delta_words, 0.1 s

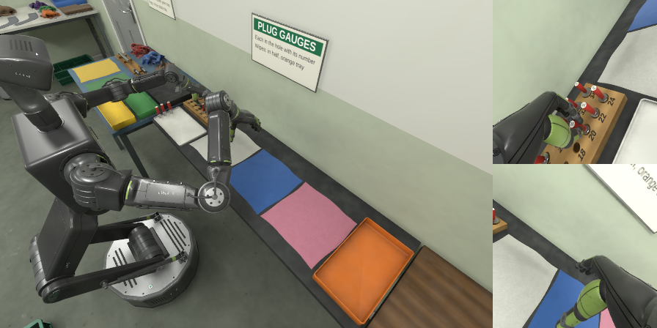R -23 616 701, 0 100 0, 77 0 64, 96, tips 15 -12 123, 21 106 124, 4 106 125, -13 107 122, -28 104 102. L -241 723 1045, 4 100 6, -97 5 -22, 4, tips 16 -36 124, 24 -52 124, 6 -57 126, -10 -43 56, -22 -42 51. Base. Camera 794, -1 75 66, 100 1 0

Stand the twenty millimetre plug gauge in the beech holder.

R right 0 L right 0 tipaway 0 close 4t499488496i499502499m500510495r500500500l501501501
